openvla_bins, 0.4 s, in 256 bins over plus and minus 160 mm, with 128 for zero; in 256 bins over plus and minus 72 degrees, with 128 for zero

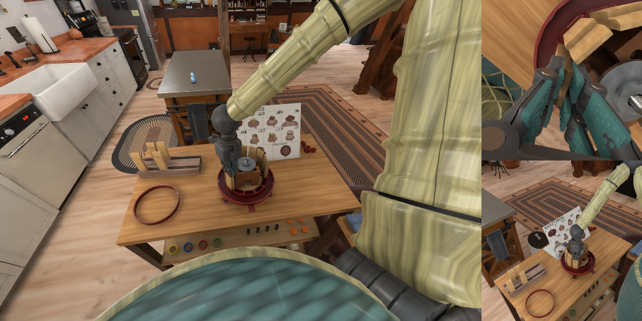R -42 36 672, 0 68 73, 78 -46 43, 8. Base. Camera 705, 0 -69 -72

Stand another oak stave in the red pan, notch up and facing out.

128 131 132 128 128 128 0 128 128 128
